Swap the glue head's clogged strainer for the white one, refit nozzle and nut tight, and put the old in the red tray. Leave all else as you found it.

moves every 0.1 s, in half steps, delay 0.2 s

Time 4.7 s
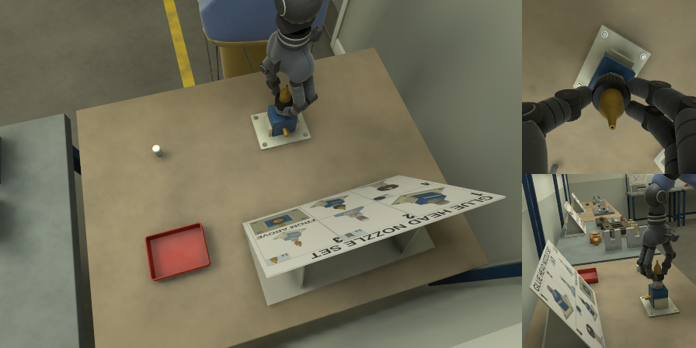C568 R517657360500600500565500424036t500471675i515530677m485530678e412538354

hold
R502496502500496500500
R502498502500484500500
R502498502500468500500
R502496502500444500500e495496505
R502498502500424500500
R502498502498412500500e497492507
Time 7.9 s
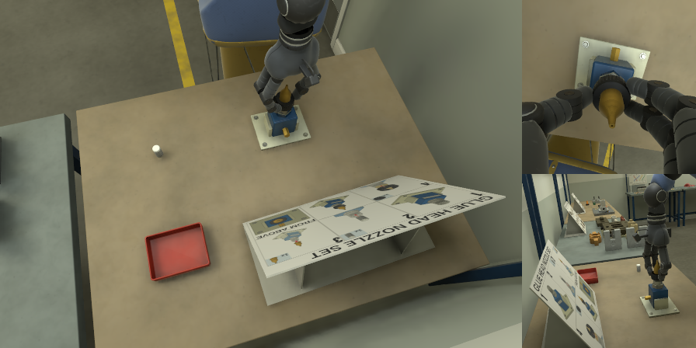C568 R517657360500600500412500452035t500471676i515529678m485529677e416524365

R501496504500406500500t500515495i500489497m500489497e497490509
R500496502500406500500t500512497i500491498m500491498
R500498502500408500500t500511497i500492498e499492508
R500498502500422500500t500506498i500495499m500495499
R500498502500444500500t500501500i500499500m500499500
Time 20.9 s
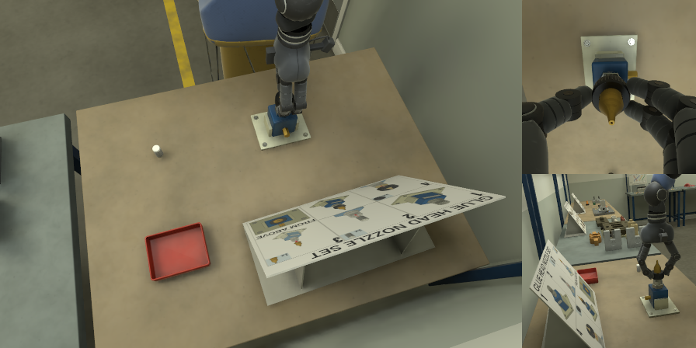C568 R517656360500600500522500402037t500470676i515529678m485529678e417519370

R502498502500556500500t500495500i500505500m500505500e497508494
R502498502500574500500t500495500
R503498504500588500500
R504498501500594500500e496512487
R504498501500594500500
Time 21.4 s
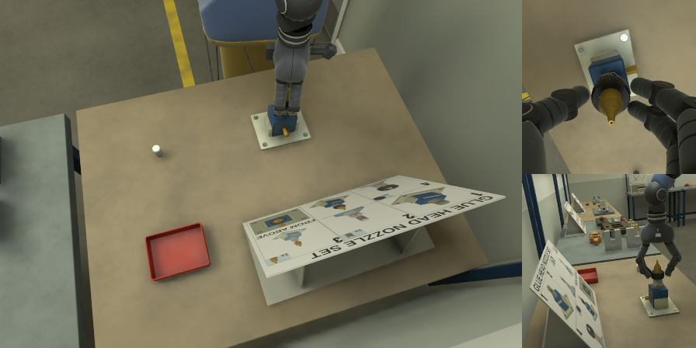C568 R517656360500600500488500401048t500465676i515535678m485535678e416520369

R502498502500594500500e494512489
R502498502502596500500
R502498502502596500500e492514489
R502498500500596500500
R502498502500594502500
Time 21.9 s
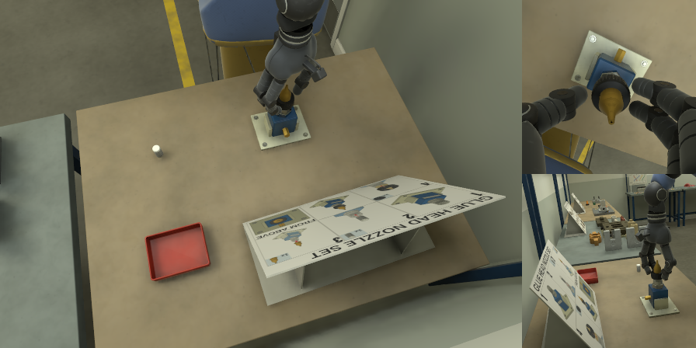C568 R517655360500600500415500447050t500463676i515536678m485536678e415524366

R502498502500594502500e494514489
R502498500500596500500e495510493
R502498500500596500500
R500498502500594500500e492514489
R500500502500594500500
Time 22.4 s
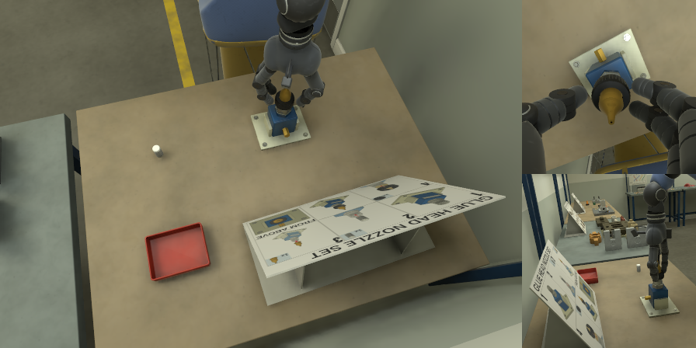C568 R518656360500600500403500525050t500463676i515536678m485536678e414526364

R500498502500594500500e494512491
R500498502500596500500
R500498502500596500500e494512491
R500500502502594500500
R500498502502594500500t500501500i500499500m500499500e495512493
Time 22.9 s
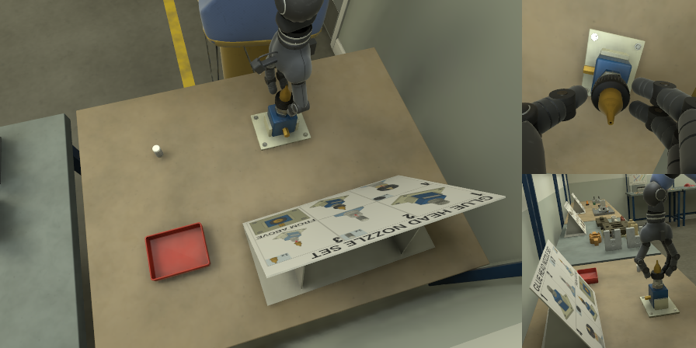C568 R517655360501600500468501595050t500463676i515536678m485536678e413529361

R500498502500596502500t500505499i500496499m500496499
R501496504500596502500t500501500i500499500m500498500
R501498504500594500500t500506499i500495499m500495499e492514491
R501500504500588500500t500503501i500496501m500496501
R501498504500576500500e495510493
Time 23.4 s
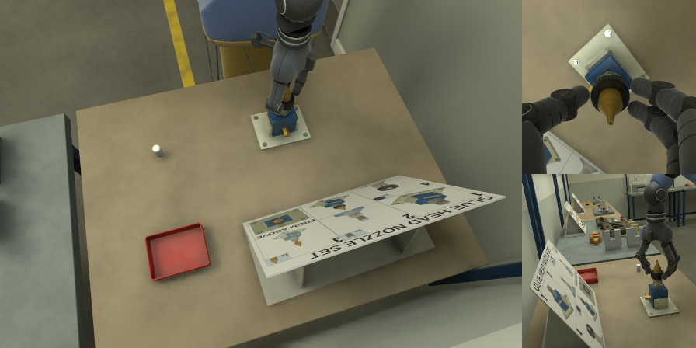C568 R517655360500600500554500584045t500466676i515534677m485534678e412532358

R502498502500556500500t500498501i500496501m500496501
R503498504500526500500t500504499i500498499m500497499
Rt500512496i500493497m500492497
R500498502500500500500t500519494i500488496m500488496
Ri500489497
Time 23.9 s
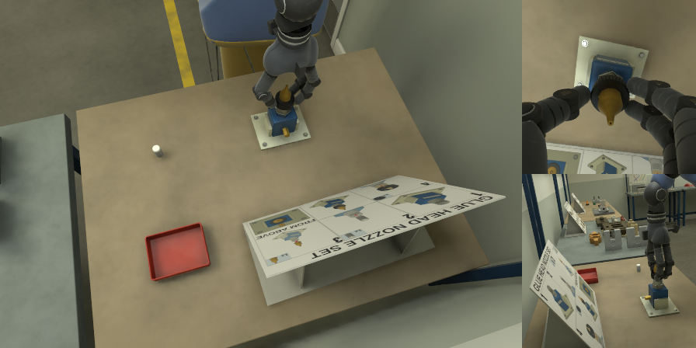C568 R517656360500600500592500540040t500467677i515530678m485530679e412534357

R502496502500488500500t500517495i500488497m500487497
R502496502500462500500e497496505
R504496501500436500500
R504496501500418500500t500516495e499492506
R504496501500408500500t500515496i500490498m500489497
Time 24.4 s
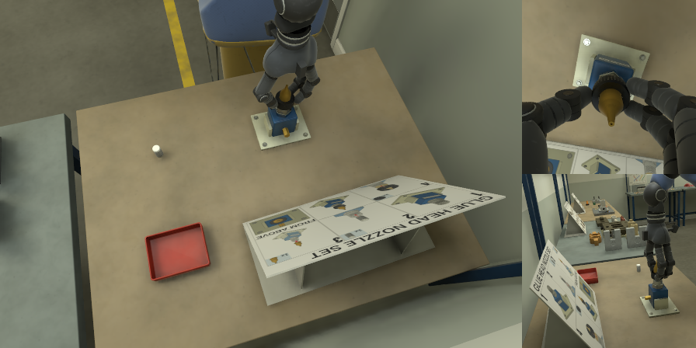C568 R517656360500600500586500551036t500470676i515529677m485529678e412534358

R505496503498406500500t500514496e499492508
R505496503498406500500i500491498m500490497
R505496503498406500500t500513496e499490508
R505496503500406500500m500491497
R505496503500406500500i500492498e499490508
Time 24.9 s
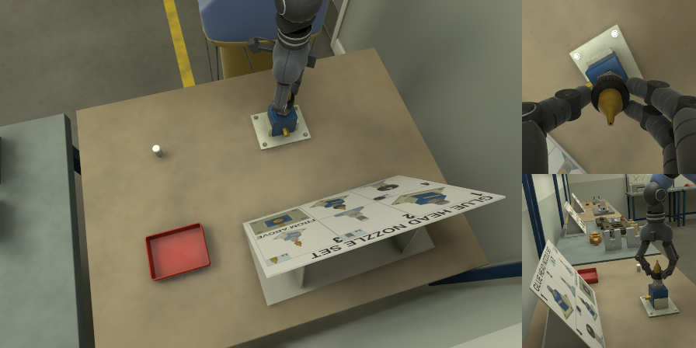C568 R517656360500600500520500598037t500469676i515529678m485529678e413531359

R505496503500406500500t500512497m500492498
R503496504498406500500e499492508
R503496504498406498500
R505496505498406498500e499490508
R503496504500406500500
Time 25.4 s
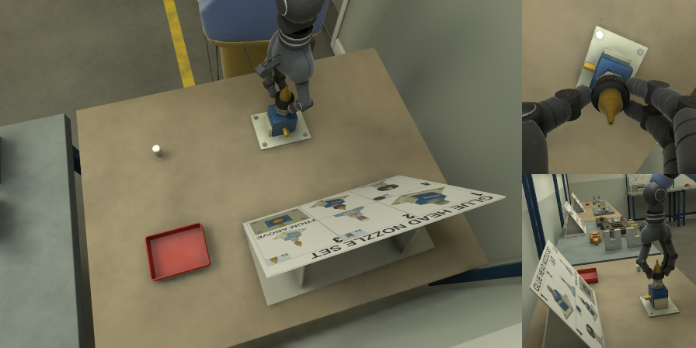C568 R517656360500600500437500578037t500469676i515529678m485529678e414528362

R503498506500406500500e504490510
R503498506500406500500i500492498
R503496506498406500500t500511497m500492498
R503496504498406500500e499492508
R501496504500406500500t500510497e498490513
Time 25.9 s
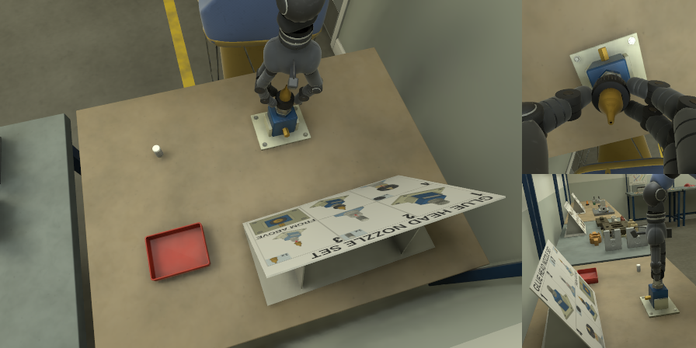C568 R517655360500600500400500500037t500470676i515529678m485529678e415525364

R501498504500406500500
R501496504500406500500e497492509
R501496504500406500500
R501496504500406500500e498490511
R501494504500406500500
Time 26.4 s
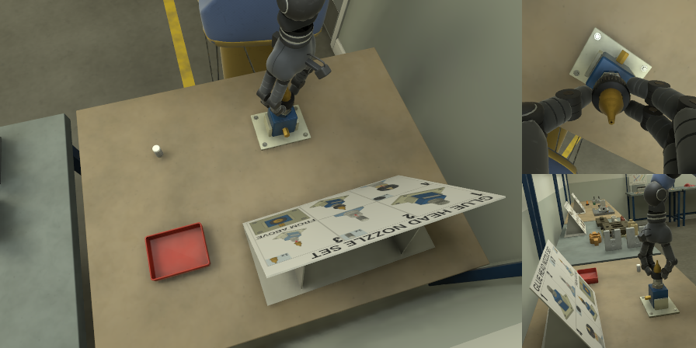C568 R517655360500600500436500423037t500470676i515530678m485530678e416522367

R501494504500412500500e498490511
R500494502500422500500
R500494502500440500500
R502496502500470500500
hold
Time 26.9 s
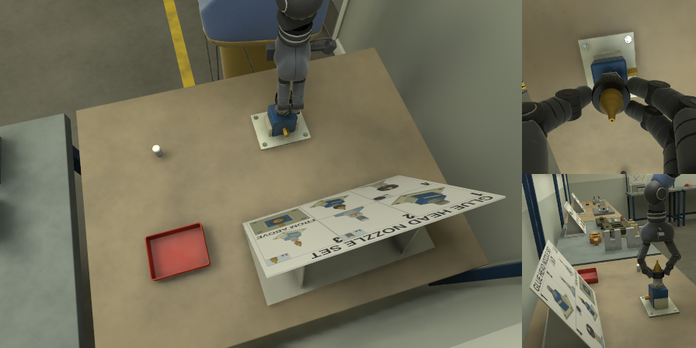C568 R517655361500600500514500401037t500470676i515530678m485530678e417519370

hold
R502488502498500500500
R500476502e493488516
R501460504500500500500e486484523
R503450504e484484525
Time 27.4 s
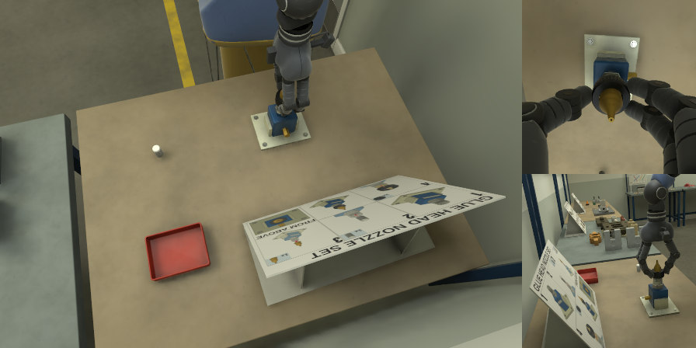C568 R517654360500600500528500404037t500470676i515530678m485530678e417519371

R502446502500506500500e484484527
R502448502500514500500
R502456502500524500500
R506468501500530502500
R519488495500534502500
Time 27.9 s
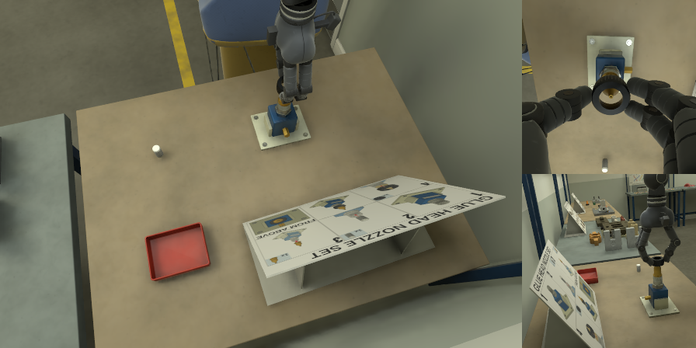C568 R517642361500600500523500403037t500470676i515530678m485530678e413514378

R532506488500536500500
R540520483500536500500e535514469
R539526481500536500500e539516469
R535530480500536500500e537520465
R531536478500536500500
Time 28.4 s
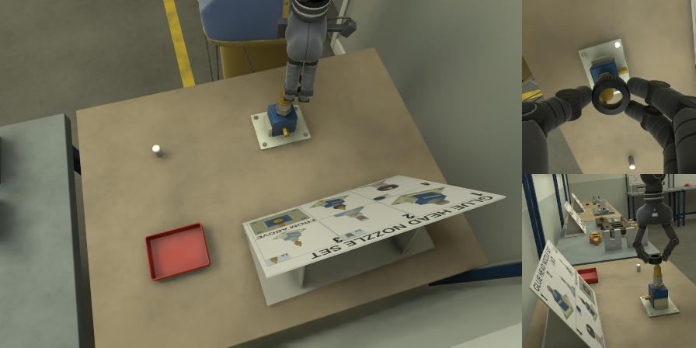C568 R522640358500600500491500400037t500470676i515529678m485529678e418514375

R532542472500536498500
R532554464498534498500
R522568453498534500500
R509578448498536500500e523550445
R489582447498536498500e501554449
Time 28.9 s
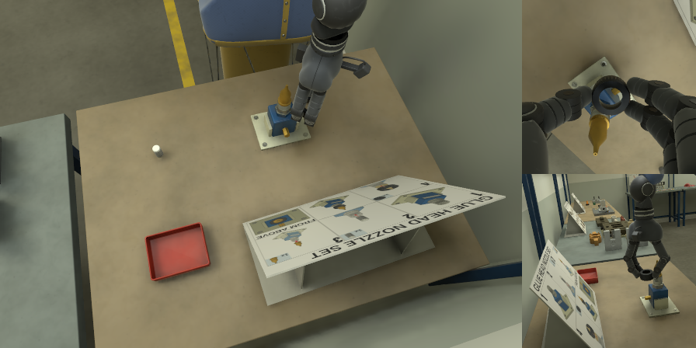C568 R531652350500600501459501409037t500470676i515529678m485530678e429522364

R472580454498536498500e484556454
R464574466498536498500e477556459
R468568477498534500500e479550463
R482558489500526500500e491542469
R493546497500516500500
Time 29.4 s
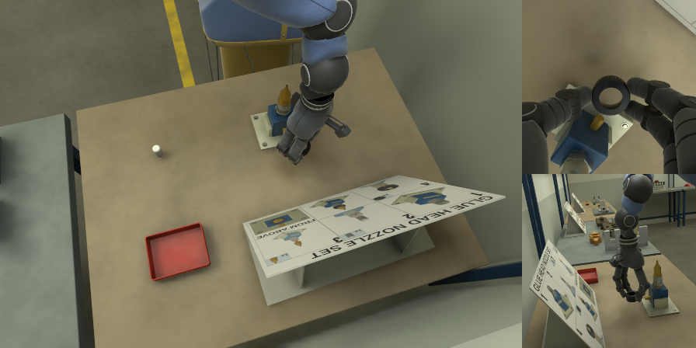C568 R527673337500600501431500428037t500470676i515529678m485530678e430536351

R500528502498508500500
R501516504t500508498i500494499m500494499
R500506502t500503499i500498499m500498499
R500502502t500499500i500501500m500501500
Rt500498500i500502500m500502500
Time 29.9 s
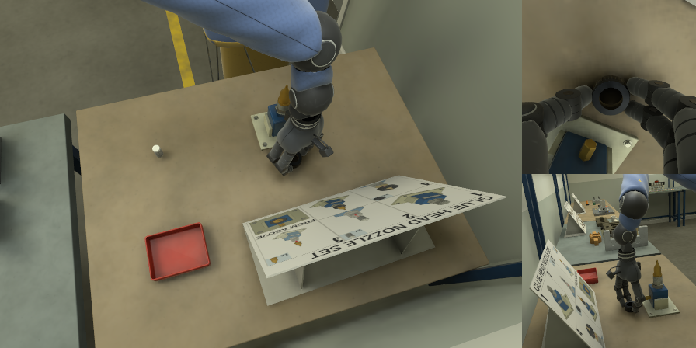C568 R525685335500600501421500439037t500470676i515530678m485530678e430543346

Rt500497500i500504500m500503500
Rt500496500i500505500m500504500
Rt500492500i500507500m500507500
Rt500494500
hold
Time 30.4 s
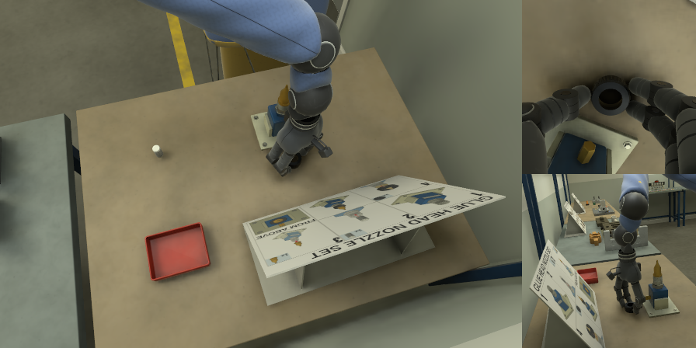C568 R525685335500600500421500438044t500466676i515533678m485533678e430543346

hold
R500490502
R500478502
R503458504
R503440506t500502500i500498500m500497500
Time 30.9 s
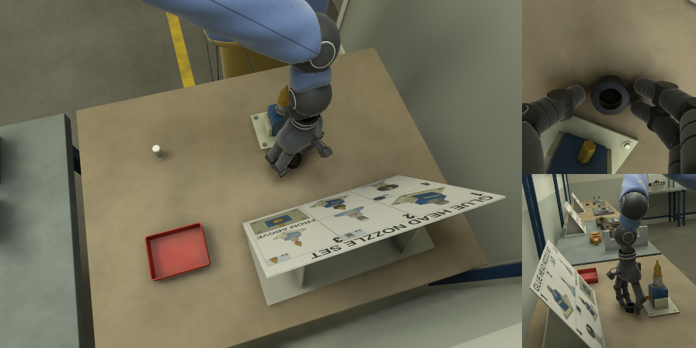C568 R525685335500600500421500438055t500460676i515538678m485538678e429543346

R500422512t500511500i500489500m500489500
R496408521t500503500i500498500m500498500e475450545
R493402532t500501500i500499500m500498500e472446552
R493404540t500504500i500495500m500495500e470450550
R490410548t500505499i500496499m500495499e468456548
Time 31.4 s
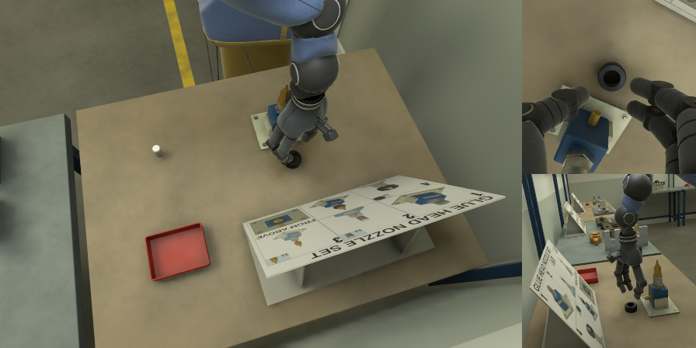C568 R524670337500600500421500438045t500466677i515533678m485533678e424534354

R488416557t500501500i500499500m500498500e466460551
R487428563t500501500i500499500m500499500e465466547
R485442566t500503500i500498500m500497500
R488466557t500499500i500501500m500499500
R490492546t500503500i500498500m500497500
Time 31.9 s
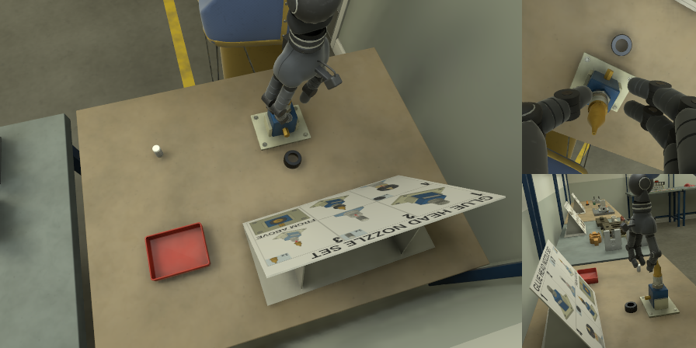C568 R520645351500600499421500438040t500468676i515531678m485530678e415521369

R495518529t500501500m500499500
R498538514i500499500
R503546506i500499500m500498500e508520474
R503544504m500499500e508518476
R501530504t500503499i500497499m500497499e503516481
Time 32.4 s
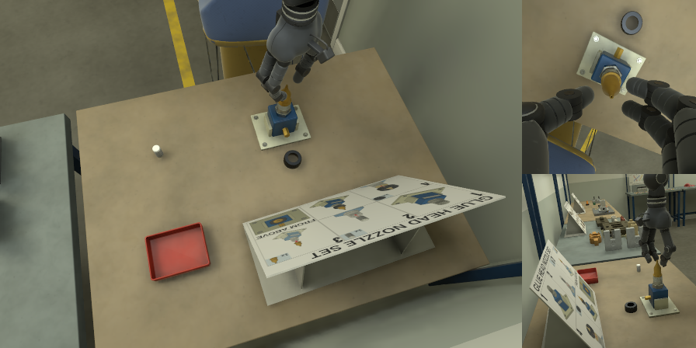C568 R518645360500600500421500439034t500471676i515529678m485527678e412521370

R500516502t500504500i500496500m500495500e498512488
R502506502e497506494
Rt500503501i500497501
Rt500504500i500496500m500495500
Rt500504500i500496500m500495500
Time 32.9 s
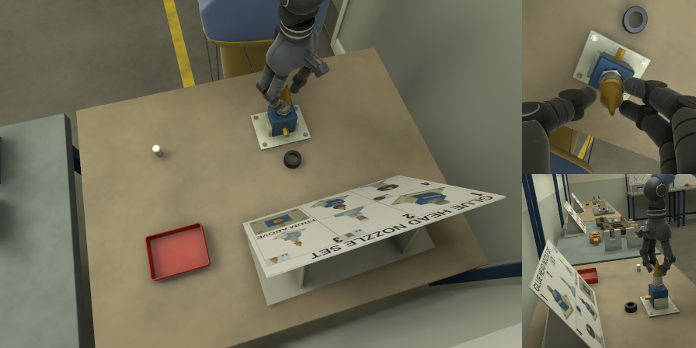C568 R518652361500600500421500439027t500474676i515526678m485523678e414523367

Rt500505500i500495500m500495500
Rt500504500i500496500m500501500
Rt500499500i500496500m500502500
Rt500499500i500495500
Rt500502499i500499499m500497499
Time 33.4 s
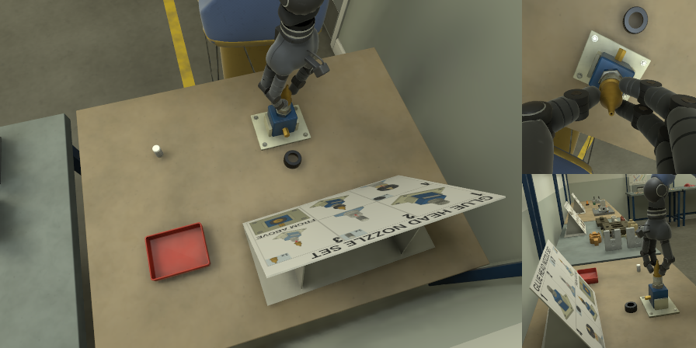C568 R518652361500600500421500438017t500479677i515520678m485518678e415523367

R500490502t500506499i500498499m500495499
R501480504t500505499
R501470504500492500500i500498499
R498464502500484500500t500504498i500497499m500495498
R485474496500480500500t500505498m500494498
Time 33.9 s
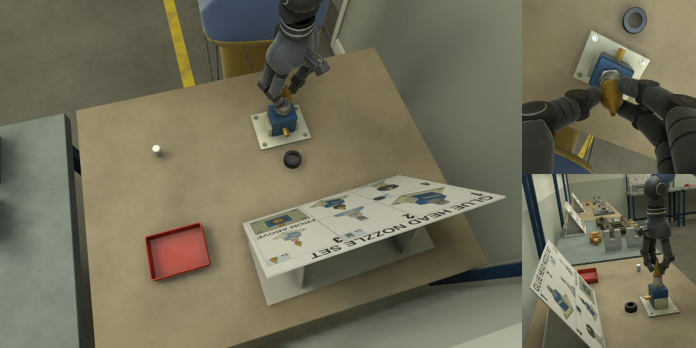C568 R517651361500600500421500438016t500480676i515518678m485519678e414523367

R466494492500478500500t500506498i500496499
R447520487500476500500t500507498m500493498e454514504
R438542484500476500500e451522498
R436560485498476502500i500496499
R438570484498476502500
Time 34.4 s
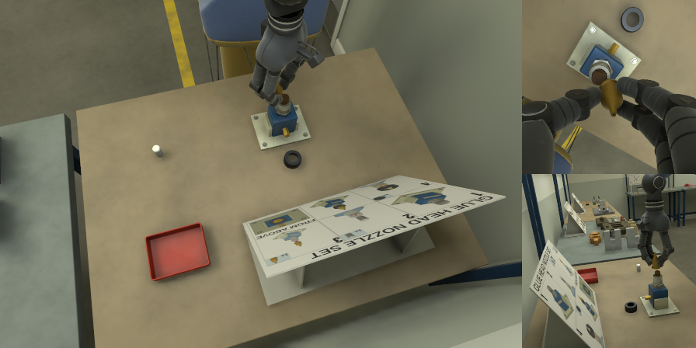C568 R512647359500600500432501426015t500481676i515518677m485518678e406522371

R443576488500476500500
R447578489500478500500e461548472
R456576491498478500500e475544474
R468568493498476500500e483542473
R481558497498482500500e491536473
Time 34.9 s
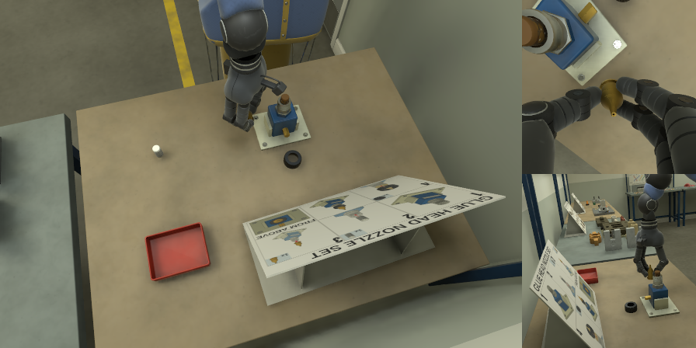C568 R494668354500600501453501412014t500481676i515517677m485518678e395533365

R492544499498488500500e500528478
R498528502
R500516502t500506498i500497499
R500506502t500502499i500499499m500497499
R500502502t500499500i500501500m500501500
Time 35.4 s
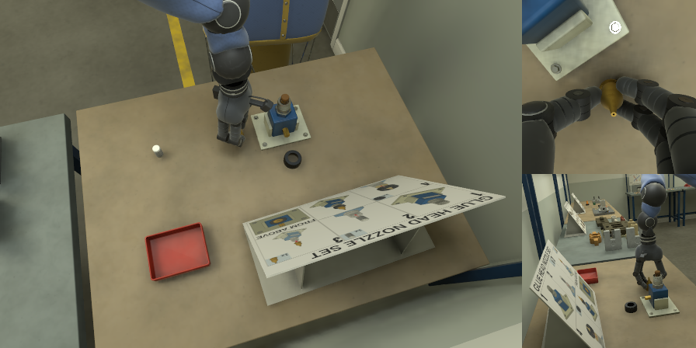C568 R489683353500600501466501406014t500481676i515517677m485518678e394541359

Rt500498500i500502500m500502500
R502500502t500497500i500504500m500504500
Rt500496500i500505500m500505500
Rt500492500i500509501m500508500
Rt500494500i500507501
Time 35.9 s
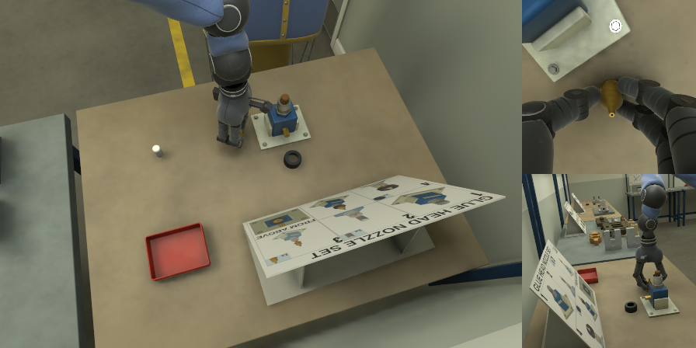C568 R488684353500600500466500406018t500478677i515519677m485520678e394542358

Rm500504500
hold
R500490502
R500480502
R502460502
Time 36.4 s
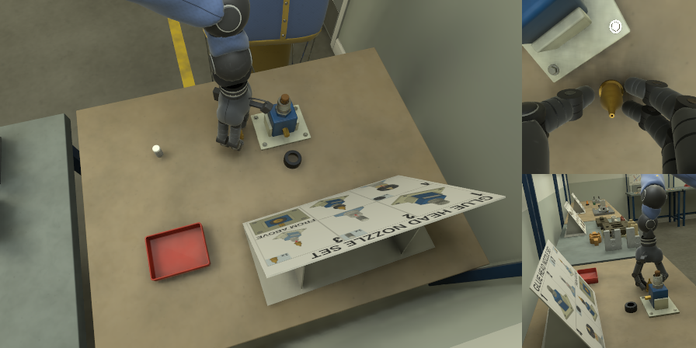C568 R488684353500600500466500406033t500472677i515527678m485527678e394542358

R503440504
R505432503e486466537
R509436505t500501500i500499500m500499500e494466536
R526438508
R545436514t500504499i500497499m500497499
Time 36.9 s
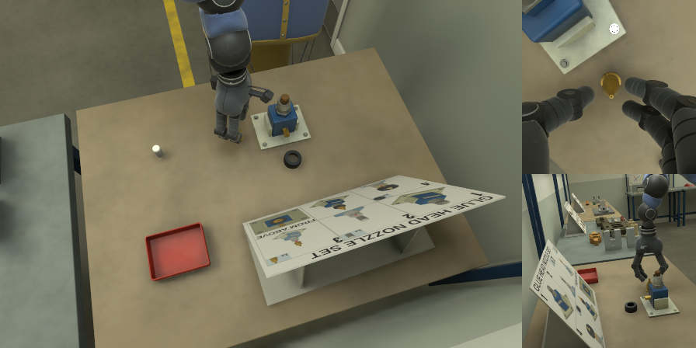C568 R488672353500600500466500406033t500471677i515527678m485527678e391536365

R564430519t500501500i500499500m500499500
R577428523t500504499i500497499m500497499e555456515
R579434525t500502500i500497500m500497500e559458514
R577446523i500499500m500498500e556470506
R565466521t500500501i500499501e548484498
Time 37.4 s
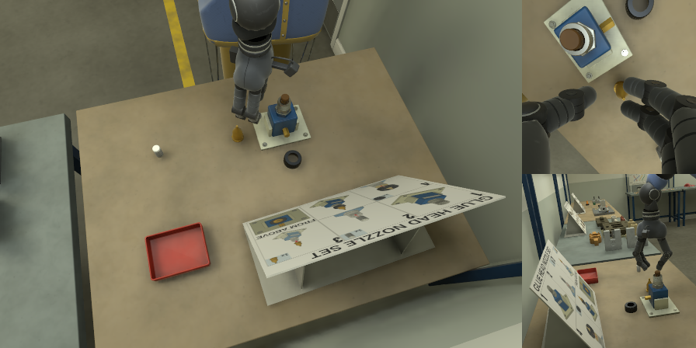C568 R501655356500600500465500406029t500474676i515525678m485526678e400525371

R551488515t500502500i500499500m500499500e539494491
R534512510t500503500i500497500m500497500
R515530505t500502500i500498500m500499500
R505532503t500503499i500497499m500498499
R501524504t500504500i500496500m500496500
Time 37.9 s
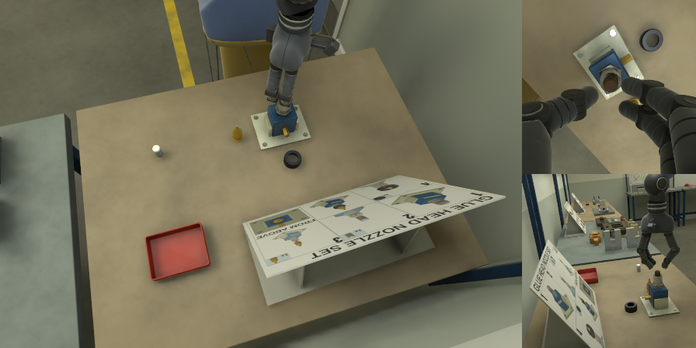C568 R517648361500600500465500406023t500477676i515523678m485523678e414520370

R503512504i500496500
Rt500503501i500496501m500497501
Rt500504500i500496500m500496500
R500498502t500504500i500495500m500496500
Rt500505500i500495500m500495500
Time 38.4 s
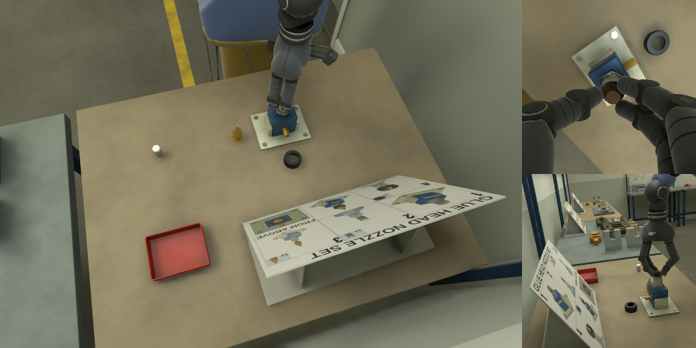C568 R518654361500600500465500406014t500482676i515518678m485518678e415523367

Rt500499500i500495500m500501500
Rt500502499i500499499m500499499
Rt500504498i500498498m500497498
Rt500504499i500500499m500498499
R502492502i500499500m500498500
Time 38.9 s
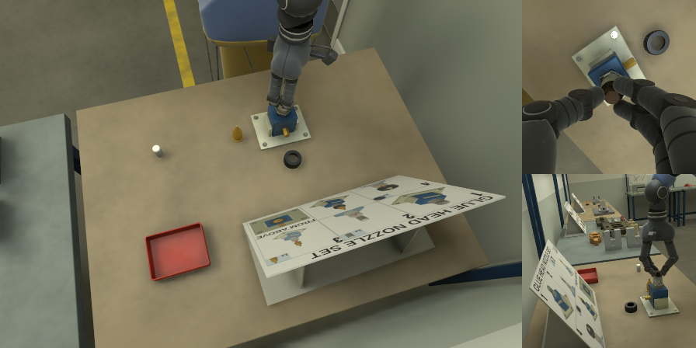C568 R517654361500600500465500406009t500483677i515514679m485517678e415523367

R502480502i500498500
R503468504
R500460502500504500500m500497499
R494466491500506502500e487490517
R484480476500508502500e482496511
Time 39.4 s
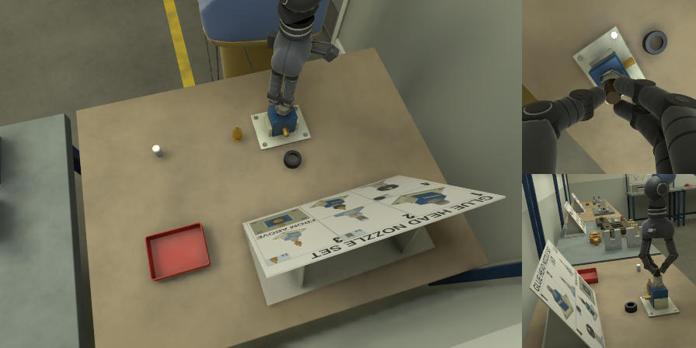C568 R517651361500600500465500406008t500485677i515515678m485516678e414522369

R470494456500510500500e468508504
R454504437500510500500e457518497
R444510422500510500500e454524494
R441512417498510500500m500497499e459524495
R440514415498510502500t500503499i500497499
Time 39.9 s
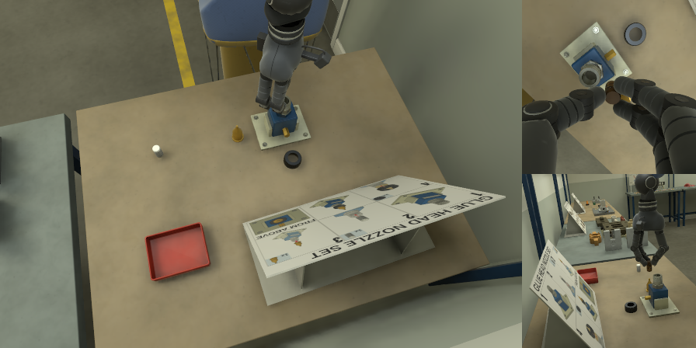C568 R511647352500600501458501409008t500485677i515515678m485516678e407522371

R440516415498508502500
R440518415498508500500
R439520415496510501500e470526491
R439520415496510503500e478522492
R440520415498510502500e481524487
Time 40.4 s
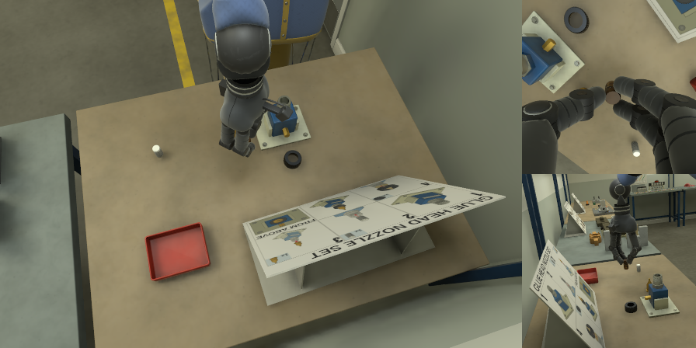C568 R494651328501600502451502413008t500485677i515514678m485516678e396529369

R440520415498510502500e483526485
R440522415496510501500e485526482
R440522415496510501500e482534479
R440522415498508502500e474556468
R441526419498508502500e480558465
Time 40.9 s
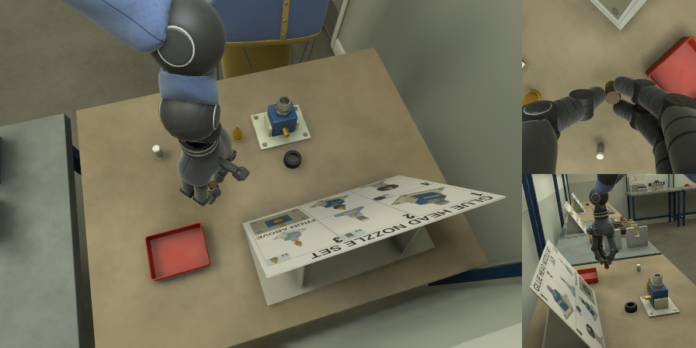C568 R477658305501600501442501418008t500485677i515514678m485516678e391535366

R444528421498510502500e489540473
R453524431496510501500e498528478
R462522444496510501500
R473518462496510503500
R486514478498510502500
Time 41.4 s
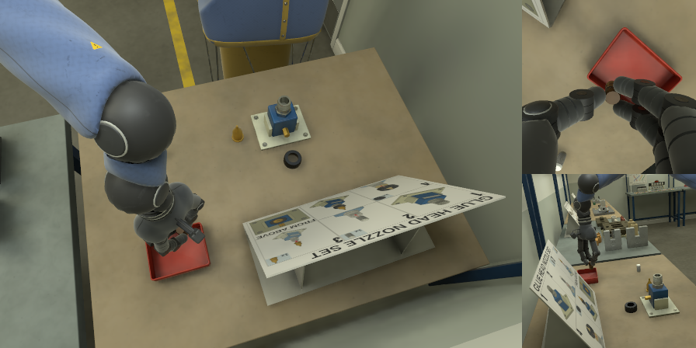C568 R462665284500600502436502423008t500485677i515514678m485516678e387546359

R497508492498506500500
hold
hold
R502496502
hold
